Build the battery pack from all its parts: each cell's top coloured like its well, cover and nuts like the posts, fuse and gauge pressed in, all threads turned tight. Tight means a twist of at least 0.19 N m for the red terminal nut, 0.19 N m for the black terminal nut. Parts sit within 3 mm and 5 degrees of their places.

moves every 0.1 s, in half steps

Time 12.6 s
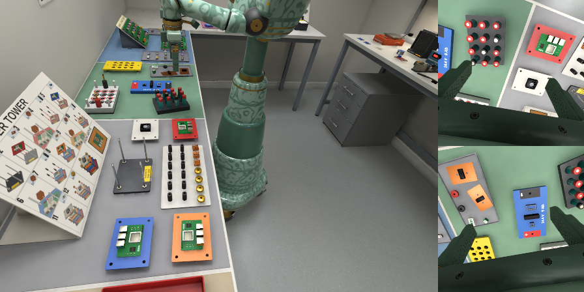C541 R449598553499600500523500403110e469517618 L463600478500600499523499403110e534554477

hold
R500498500 L500498500
Re499502502 Le499506504
R502500501 L500500500
hold
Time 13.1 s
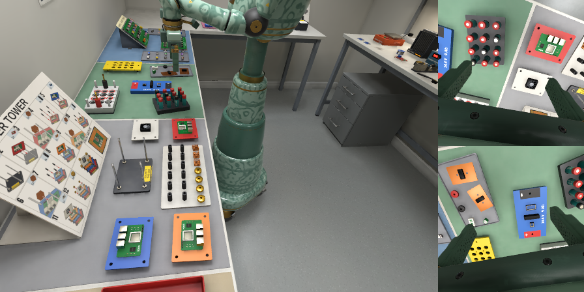C541 R449598553500600500523500403110e468518619 L463600478500600499523499403110e534555477

hold
hold
Le500506489
Le499506472
Le499502468
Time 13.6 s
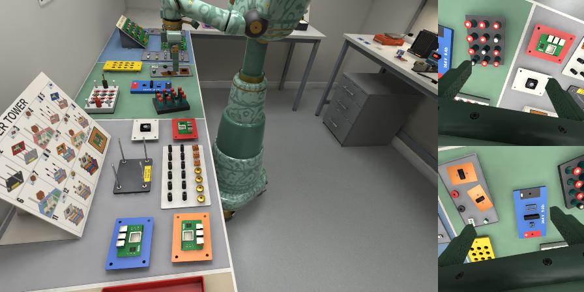C541 R449598553500600500523500403110e468518619 L463600478500600499523499403110e534556475

hold
L503500499
hold
hold
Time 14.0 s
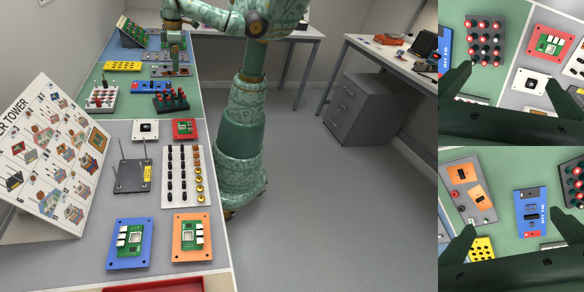C541 R449598553500600500523500403110e468518619 L463600478500600499523499403110e534555472

hold
hold
B500499505
B501496515
B503492527
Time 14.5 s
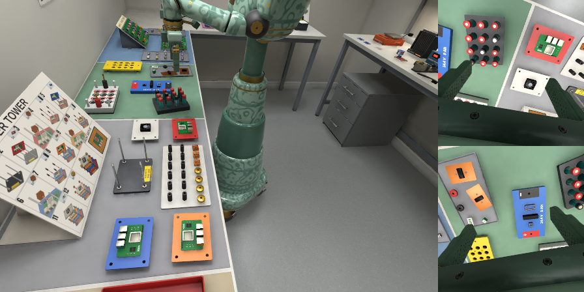C541 R449598552499600500525500403110e467518618 L464600477500600499524500403110e535555473

B504489538
R497500501 B505486549
B505483558
B506481566
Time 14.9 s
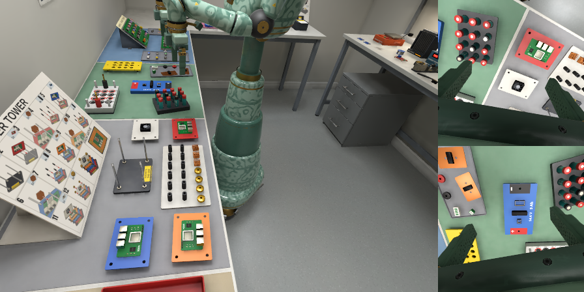C541 R443598543500600500537500407110e452518611 L469600471500600499537500407110e540555476

B507479572
B508478577
B509477579
B509477580
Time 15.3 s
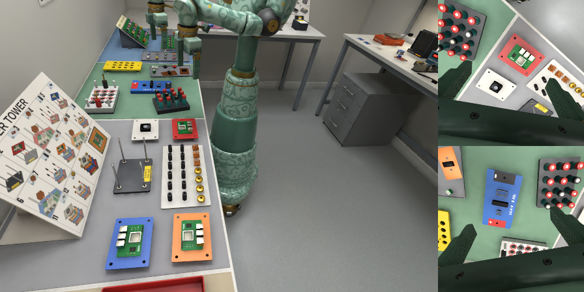C541 R438598528500600499557500418110e432518595 L479600463500600499557500418110e547555483

B508477580
B508479578
B508480573
B507481567
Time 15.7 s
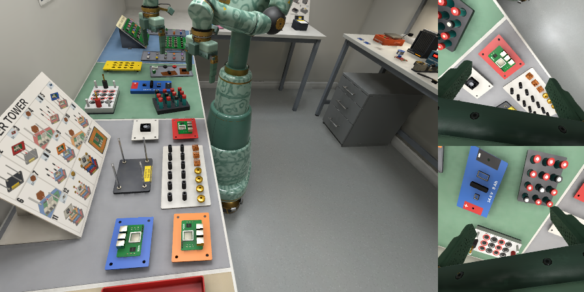C541 R437598510500600499574500433110e416518575 L491600456500600499574500433110e553555492

B506483559
B505485551
B503488540
B502492529
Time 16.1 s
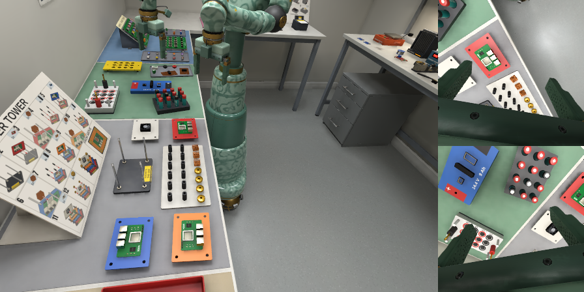C541 R438598499500600500583500445110e407518559 L500600454500600499583500445110e555555498

B502495518
hold
hold
hold
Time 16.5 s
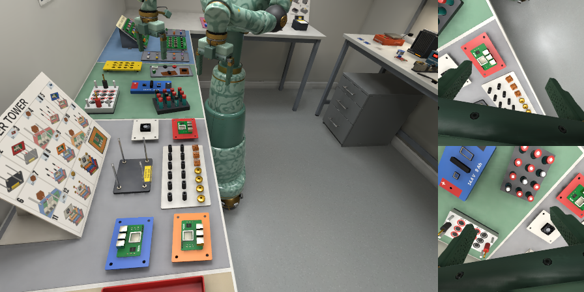C541 R438598496500600500585500448110e406518556 L502600453500600499585500447110e556555500

hold
hold
hold
hold
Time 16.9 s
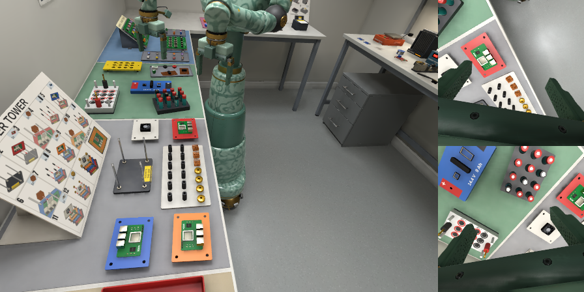C541 R438598496500600499585500448110e406518556 L502600453500600499585500447110e556555500

Le516498480
Le536494451
L503498499e550486431
Le549478422
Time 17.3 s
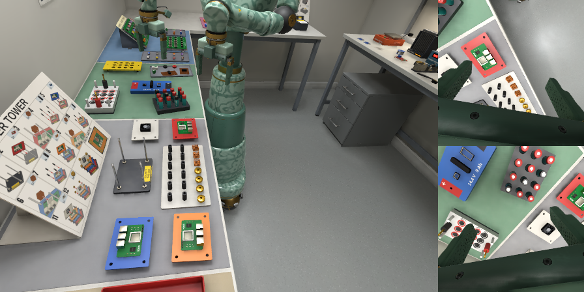C541 R438598496500600499585500448110e406518556 L502599453500600499585499447110e562554491

Le545470421
L503500499e539462420
L503498499500498500500e533456420
Le525450424
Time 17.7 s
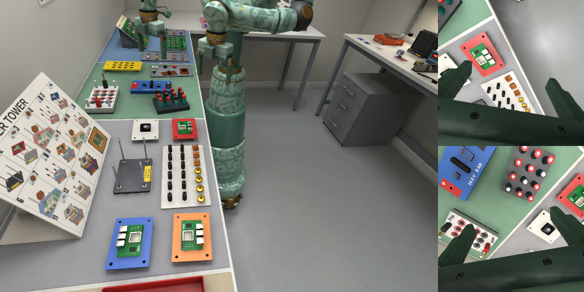C541 R438598496500600499585500448110e406518556 L502600453500600499585499447110e570547475

L501498498e517446428
Le510442431
Le504440436
Le497438442
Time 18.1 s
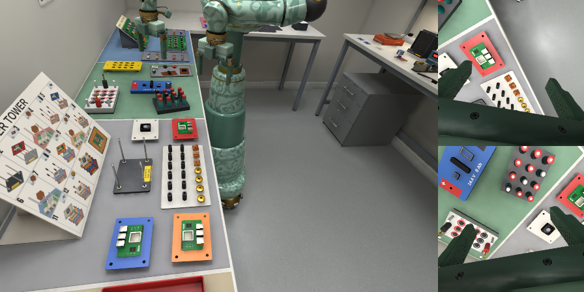C541 R438598496500600499585500448110e406518556 L502600453500600499585499447110e572535461

L501498498500500500500e493436449
Le488440455
L503498499
hold
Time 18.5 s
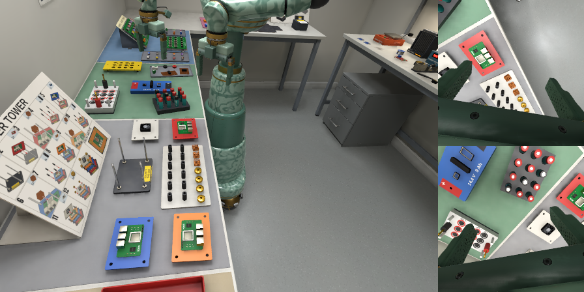C541 R438598496500600499585500448110e406518556 L502600453500600499585499447110e571524452

hold
hold
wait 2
R500498500e497502501 Le498498495
Re496506501 Le498500493
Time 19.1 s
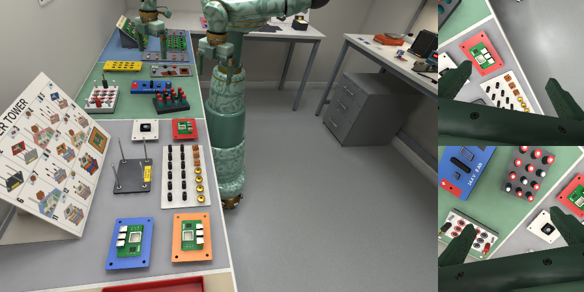C541 R438598496500600499585500448110e405518556 L502600453500600499585499447110e571524452

Re496508501 L500498500e500506494
Re494508500 Le502510494
Re494510500 Le503510492
Re493512502 Le503512492
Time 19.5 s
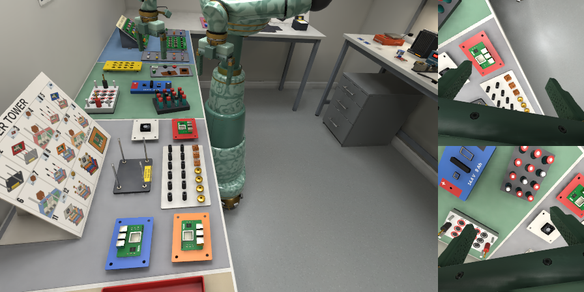C541 R438598496500600499585500448110e404520556 L502600453500600499585500447110e571526450

Re491514501 Le503514491
Re491514501 Le503516491
Re489516500 Le503518491
Re490518499 L499496502e502518488
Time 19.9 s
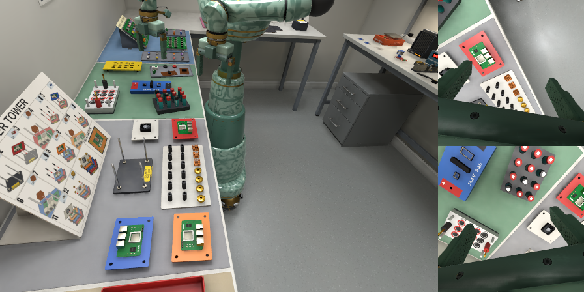C541 R438598496500600499585500448110e402523556 L502600453500600499585500447110e572529449

R502498501e490520499 Le502520488
Re489520500 Le502520488
Re489520500 Le502518488
Re490522499 L502500501e502518488
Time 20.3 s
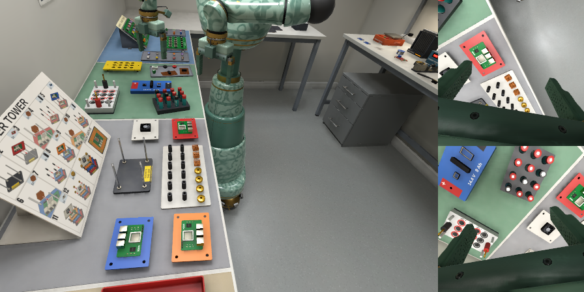C541 R438598496500600499585500448110e400527556 L502599453500600499585500447110e572533446

Re492522499 Le502518488
Re492520499 Le500518489
Re492518497 Le500518489
Re492518497 Le500516489
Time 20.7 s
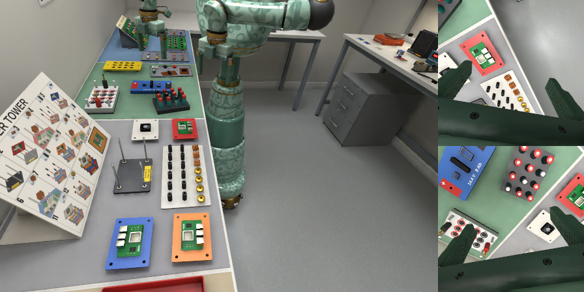C541 R438598496500600499585500448110e399532556 L502599453500600499585500447110e573537444

Re492520497 Le500516489
Re492520497 Le500516489
Re492520497 Le500516489
Re492520497 Le498516489
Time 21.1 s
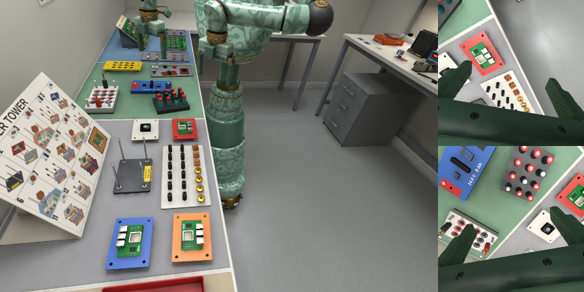C541 R438598496500600499585500448110e397536556 L502599453500600499585500447110e573541441

Re492522497 Le498516489
Re493522495 Le498516489
Re493522495 Le498516489
Re493522495 Le498516489
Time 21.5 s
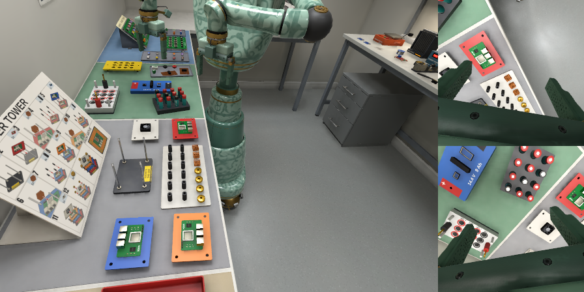C541 R438598496500600499585500448110e395541555 L502599453500600499585500447110e572544439

R500500500e493522495 Le498514489
Re494522494 Le497514490
R500500500e495518496 Le496512492
Re495516496 Le498510493
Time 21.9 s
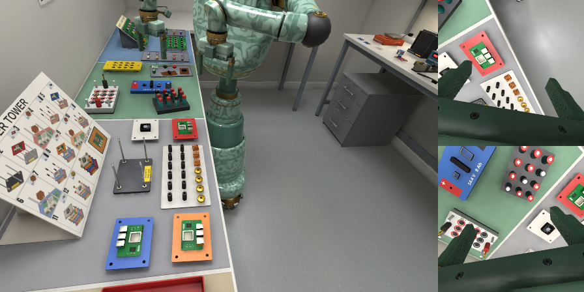C541 R438598496500600499585500447110e394545554 L502599453500600499585499447110e572547437

Re497514497 L501500503e498508495
Re497512497 Le498508495
Re497508497 Le498506495
L500502500
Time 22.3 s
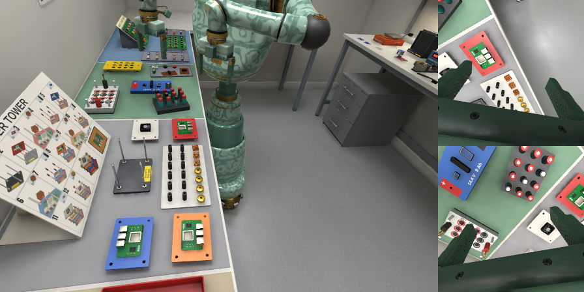C541 R438598496500600499585500448110e393547553 L502599453500600499585499447110e571549436

R500500500
Re500506500 Le498504499
L501502503
hold
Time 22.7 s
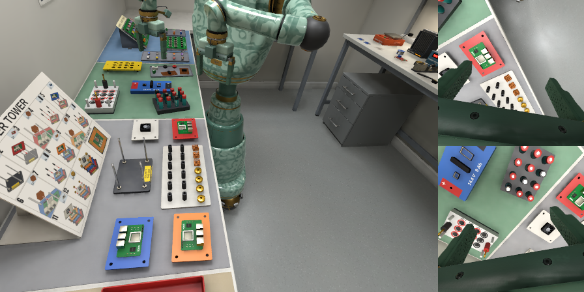C541 R438598496500600499585500448110e393548553 L502600453500600499585499447110e571549436

hold
hold
R486504510500518500460 L481516523500500500460
R470506519500538500460 L459534543500504500460
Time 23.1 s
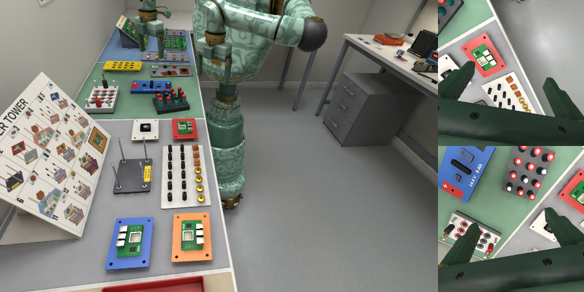C541 R437599497500600500580500440080e393549554 L499602456500600500585500447087e569550436

R457508525500552500460 L442544560500520500460
R454508528500556500462 L436548566500540500460
R456510529500558500500 L437550569500564500467e420558522
R456510529500558500500 L438552567500584500500e423568532
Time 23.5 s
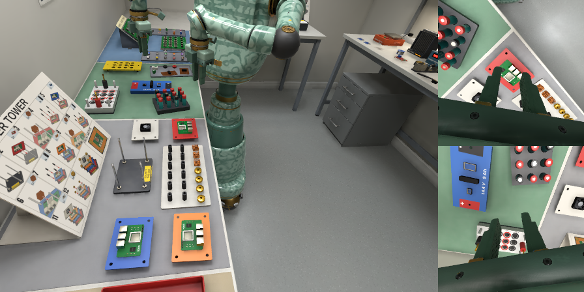C541 R427601503500600499550499413031e391551564 L486612470501600499561499421029e553558439

R454508528500558500500 L436552566502594501500e426568540
R452508528502560501500 L435550568502598501500e428566549
R454510528502558501500 L437550569500596500500e431564556
R454508528500558500500 L437552569500594500500
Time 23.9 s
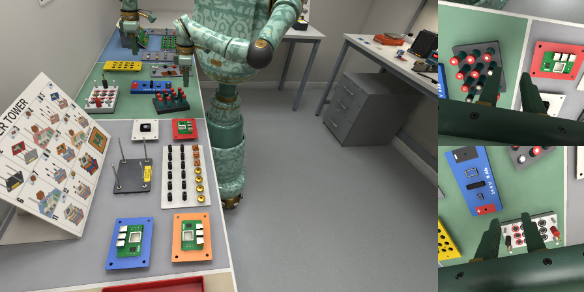C541 R417602509500600500509500400031e390552574 L473623484501600500496500400029e537572449

R454508528500558500500 L435552568502578501500
R454510528500558500500 L439552565501556503500
R454508528499560502500 L449554554499530502500
R456508529501558503500 L465554539
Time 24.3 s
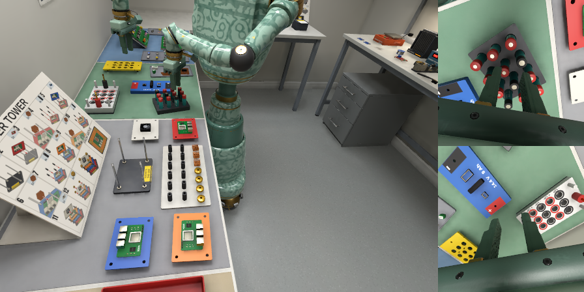C541 R407604515500600500465500406031e390553584 L461634497501600500462501407029e525582463

R459508526502554501500 L482536521
R465506520500544500500
R479502512500526500500
hold
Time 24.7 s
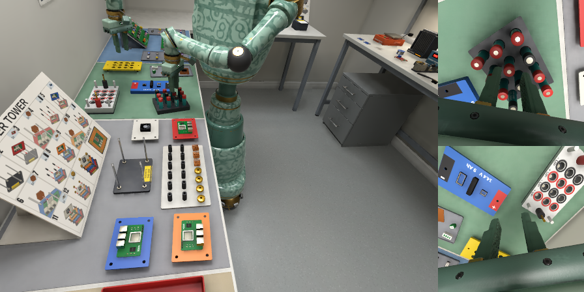C541 R401605518500600500442500418031e391552590 L459637498500600500462500407029e523584466

R502500501500502500500
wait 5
R502498501
hold
hold
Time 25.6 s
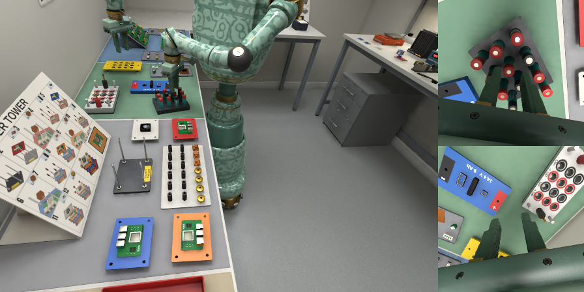C541 R401605518500600500442500419031e391552590 L459637498500600500463500407029e524584466

hold
L499516504500502500500
L500532506
L500540506
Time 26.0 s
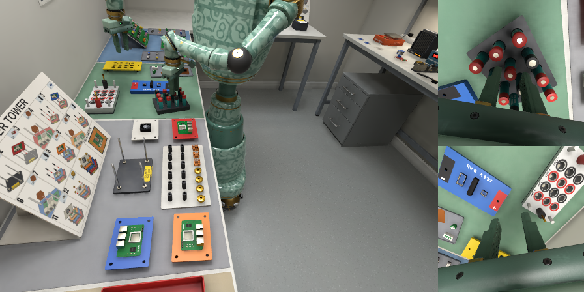C541 R401605518500600500442500419031e391552590 L459642499500600500462500408029e524586468

L501538503e507526515
L502524501e507520511
hold
hold
L500500500
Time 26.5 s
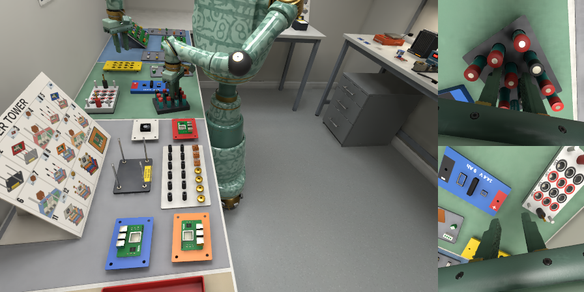C541 R401605518500600500442500419031e391552590 L459646499500600500462500408029e525589470

L500500500500500500483
hold
hold
hold
L500492500
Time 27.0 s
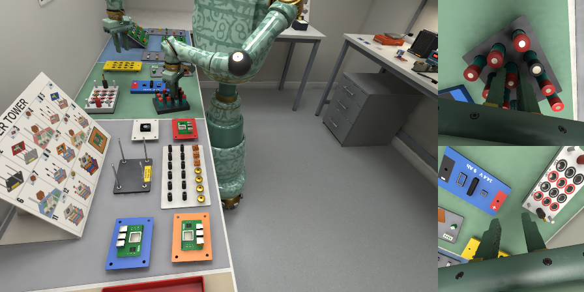C541 R401605518500600500442500419031e391552590 L459646499500600500462500408017e525590470

L500462500
R505500498499500497500 L500428500
R526500482490500486500 L503404499503500503500
R549500464482500472500 L505396493507500509500
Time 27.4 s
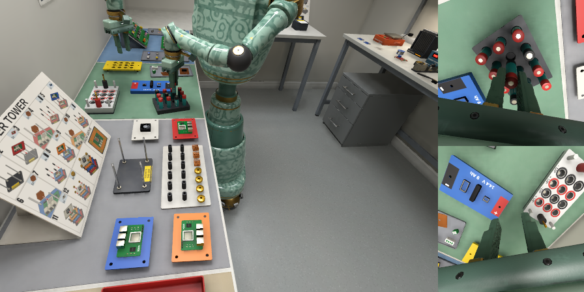C541 R404606516507600496442501419031e391553590 L459630499498600501462500408017e523583465

R565500453476500460500 L509414482517500525500
R576500446472500454500 L515440469528500542500e594536457
R580498443469500451500 L519460460533500550500e624570474
R582494442469500451500 L519470458534500553500
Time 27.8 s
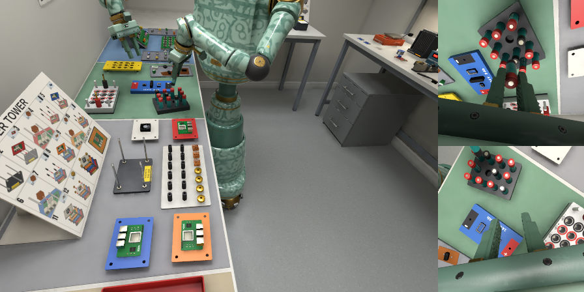C541 R420606504539589477443503418031e392558590 L462618492469593520461507408017e539587457

R577494445469500451500 L517474459534500554500
R577494445467502450500 L517474459534500554500
R577492445468502448500 L519472458534500554500
R574490446469500451500 L521470459532500554500
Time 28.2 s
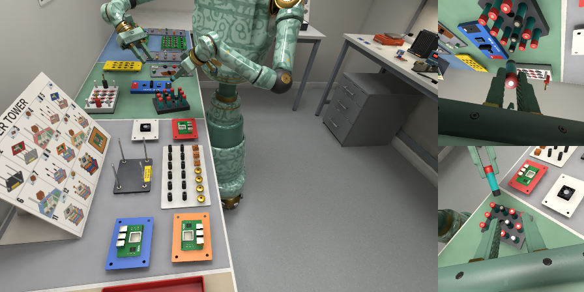C541 R436604493567563460444506417031e394567588 L466612483438568540457513411017e564599460

R574490446469500451500 L522468457534498554500e584544549
R574490448469502451500 L521466454534498554500e566540553
R571490449469502451500 L523466453534498554500e549534553
R569488450469502451500 L526464452534500554500e531530551
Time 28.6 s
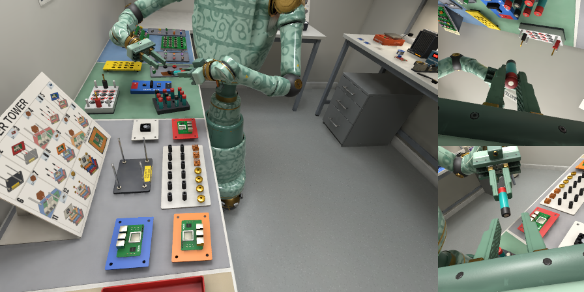C541 R451602482582526449446506416031e400583583 L470605474419529551452516414017e579607470

R562488456471502456500 L525468454531498551500
R553490466477500462500 L520472461527498544500
R532492482487500478500 L512482477516498527500
hold
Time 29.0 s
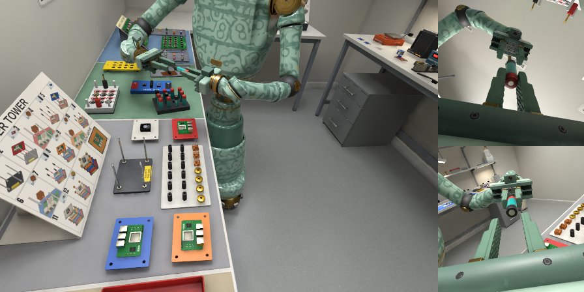C541 R460600476585500448448507415031e410597577 L474600467415500552448516416017e580612477

hold
R499500502500500500500
hold
hold
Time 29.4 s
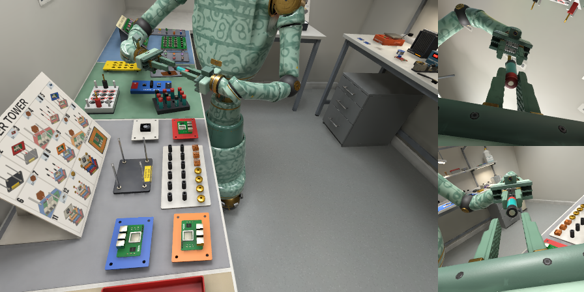C541 R460600476585500448448506415031e410597577 L474600467415500552448516416017e580612477

R517496487
R532492475
R540494470501500503500
R539498474
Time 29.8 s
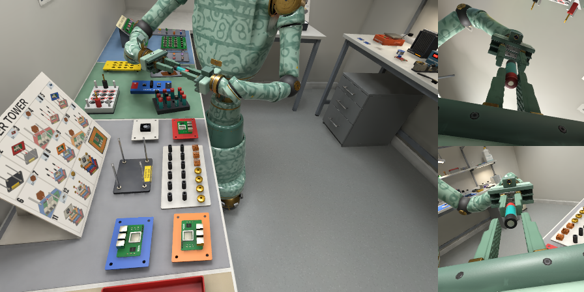C541 R467599471585501448448506415031e412598573 L474600467415500552448516416017e580612477

R526500486
hold
hold
hold
R500498500
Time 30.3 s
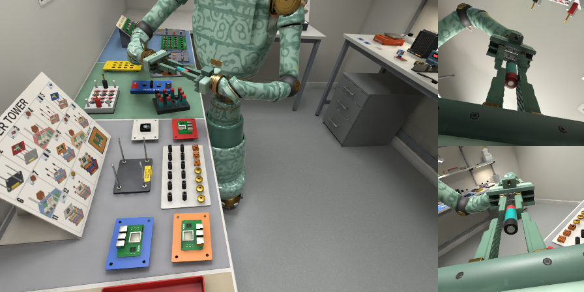C541 R469600470585501448448506415031e413599571 L474600467415500552448516416017e580612477

hold
R500498500500500500479
hold
hold
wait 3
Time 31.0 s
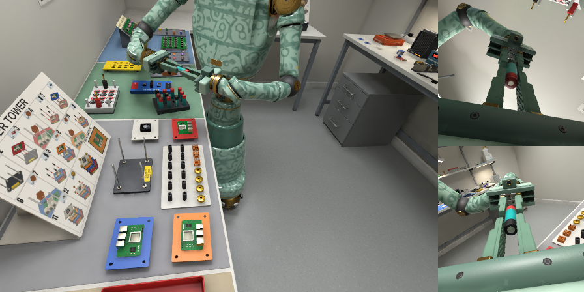C541 R469599470585501448448506415017e413599570 L474600467415500552448516416017e580612477

L502500501500500500511
hold
hold
L500498500
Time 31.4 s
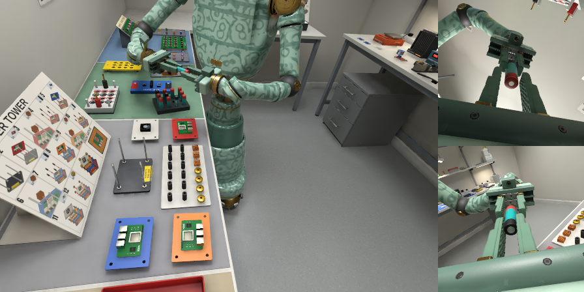C541 R469599470585501448448507415017e413599570 L474600467415500552448516416028e580612477

R483500511 L512500496499500497500
R453502526502500505500 L533506486496500492500
R422508534509500516500 L532516494488502481500
R401516533520500533500 L510528519479502465500
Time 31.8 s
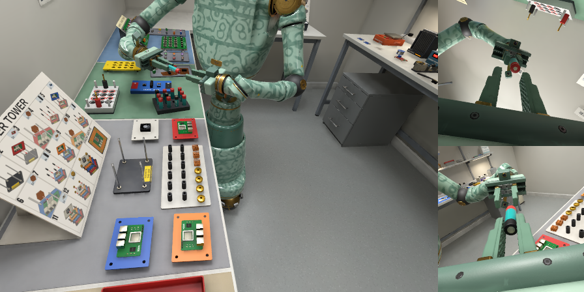C541 R457601475584511448447506416017e408594575 L479603466416512553449516415028e585610475

R390524529529500544500 L489536536472500454500
R384526529531500549500 L483540543469500451500
R386526529531500549500 L485538541469500451500e477474456
R384524529531500551500 L488538540471500451500
